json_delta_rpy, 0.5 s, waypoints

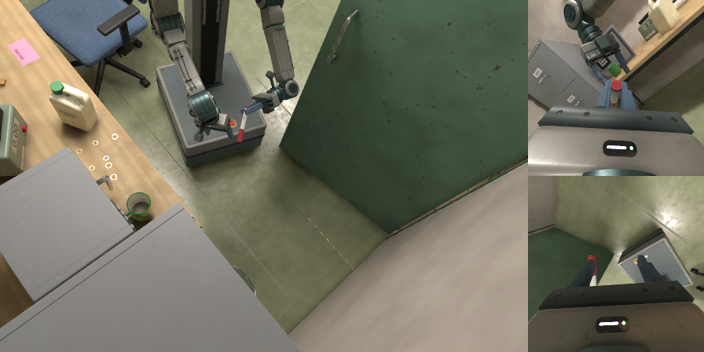R 470 -160 768, 7 29 -95, -58 -76 -28, 78. L 418 -35 779, 25 -96 9, -63 -23 -75, 16. Camera 1104 -472 2057, -30 28 -91, 38 91 16

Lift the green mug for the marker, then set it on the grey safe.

{"right": {"position": {"x": 38.2, "y": -104.1, "z": -4.1}, "rotation": {"roll": -18.9, "pitch": -16.4, "yaw": -1.5}, "grip": 0.86}, "left": {"position": {"x": 78.5, "y": 9.4, "z": 75.7}, "rotation": {"roll": 4.9, "pitch": 18.2, "yaw": -0.2}, "grip": 0.09}}
